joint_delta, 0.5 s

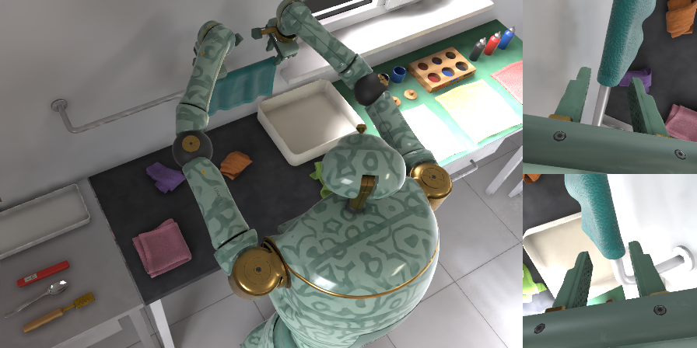R joints 99 13 -55 57 107 -133 -6, 651 -150 406, 34 0 -94, 94 -1 34, 39. L joints 112 5 -81 48 118 -114 -12, 650 72 410, 34 -1 -94, -94 1 -34, 40. Torso joints 348. Base. Camera -288 493 1451, 46 -32 -83, -49 -87 6

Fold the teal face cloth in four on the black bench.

R467535503597449541512500 L496500499500491508496500 B500500500
